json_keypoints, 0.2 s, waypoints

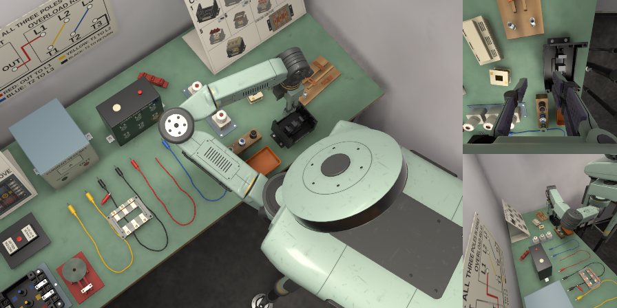R 400 -321 122, 0 0 -100, -92 39 0, 47. Base. Camera 180 390 1623, 17 -30 -94, -84 -54 2
{"arm": {"points": [400.9, -320.5, 242.5, 431.2, -333.4, 122.4, 369.8, -307.6, 122.6]}, "base": [0.0, 0.0, 0.000]}

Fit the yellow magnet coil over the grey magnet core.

{"arm": {"points": [465.8, -333.2, 241.9, 506.6, -353.5, 121.7, 424.4, -312.5, 122.0]}, "base": [0.1, 0.0, 0.000]}
